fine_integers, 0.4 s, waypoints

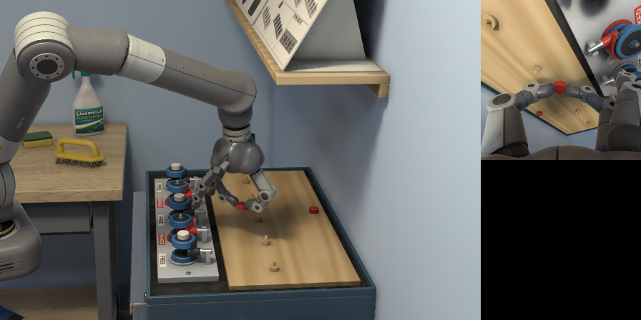R 583 -180 93, 14 11 -98, -54 84 1, 19, tips 0 -24 158, 30 101 173, 0 18 160, -30 100 174. Base. Camera -168 -1582 799, 44 83 -35, 89 -46 2
58292,-18039,9263,-8321,28534,953,1894,0,-2427,15755,3034,10103,17325,0,1796,15954,-3034,9993,17350,0,0,0

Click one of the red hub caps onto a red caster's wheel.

49989,-14161,9848,-8568,28546,1123,396,0,-2168,15624,3034,10172,17267,0,1424,15790,-3034,10003,17342,15,2,-4
